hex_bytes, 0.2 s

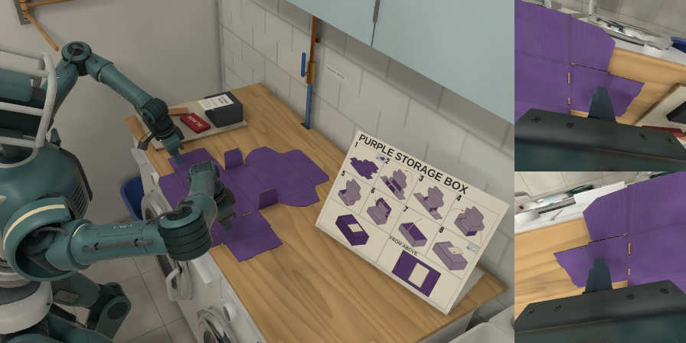R -83 929 957, 23 96 14, -50 0 87, 0. L -255 930 1262, 22 97 13, -49 0 87, 0. Base. Camera 980, 0 61 79, 100 0 0

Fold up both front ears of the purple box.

96A73C84F800800800FFF9708B984D800800800FFF800800800
